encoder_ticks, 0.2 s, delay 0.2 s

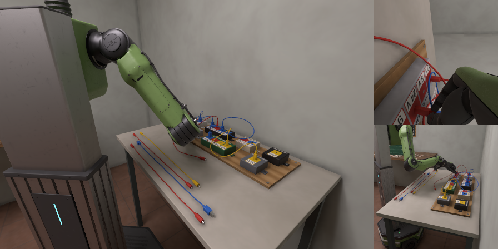R joints -19 38 116 -38 -23, 465 -369 886, 50 -62 -61, 79 61 3, 0, tips 16 39 124, 16 56 125, 7 45 64, -10 42 57. Torso joints 747. Base. Camera -539 -450 1258, 93 10 -36, 10 -99 -2
1833,2483,3368,1618,1791,0,16,39,124,16,56,125,7,45,64,-10,42,57,747,0,0,2048

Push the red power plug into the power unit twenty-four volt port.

1834,2487,3403,1582,1791,14,15,27,124,15,67,125,6,44,75,-10,40,66,747,0,0,2048
